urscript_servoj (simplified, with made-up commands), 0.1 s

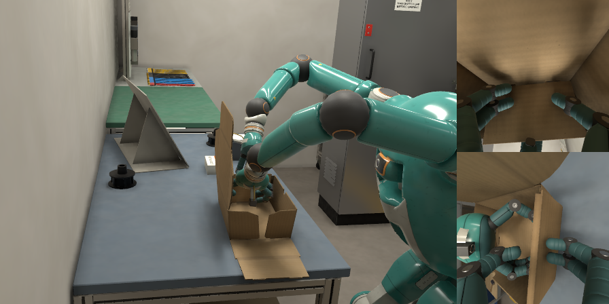R joints 124 79 -104 113 -61 33 -54, 520 -106 72, 17 61 -78, 18 -79 -58, 35, tips 0 -26 130, 12 26 130, -12 27 130. L joints 133 43 -118 96 -26 17 25, 522 -94 34, 5 -69 -73, 99 -4 10, 57, tips 0 37 136, 12 -40 138, -12 -36 137. Torso joints 371. Base. Camera 696 1137 566, -9 -95 -31, -100 8 5
right: servoj([2.1683, 1.3842, -1.8135, 1.9780, -1.0567, 0.5743, -0.9482])
right: rq_move(184)
right: set_thumb([0.000, -0.026, 0.130])
right: set_index([0.012, 0.026, 0.130])
right: set_middle([-0.012, 0.027, 0.130])
left: servoj([2.3273, 0.7556, -2.0577, 1.6757, -0.4482, 0.2974, 0.4415])
left: rq_move(139)
left: set_thumb([0.000, 0.037, 0.136])
left: set_index([0.012, -0.040, 0.138])
left: set_middle([-0.012, -0.036, 0.137])
set_torso([0.371])
set_base([0.000, 0.000, 0.0000])

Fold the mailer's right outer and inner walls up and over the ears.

right: servoj([2.1830, 1.3617, -1.8443, 1.9810, -1.0504, 0.5407, -0.9458])
right: rq_move(214)
right: set_index([0.012, 0.023, 0.130])
right: set_middle([-0.012, 0.022, 0.131])
left: servoj([2.3419, 0.7334, -2.0518, 1.6641, -0.4401, 0.2934, 0.4561])
left: rq_move(138)
left: set_thumb([0.000, 0.038, 0.137])
left: set_index([0.012, -0.038, 0.138])
left: set_middle([-0.012, -0.036, 0.138])
set_base([0.000, 0.000, -0.0002])
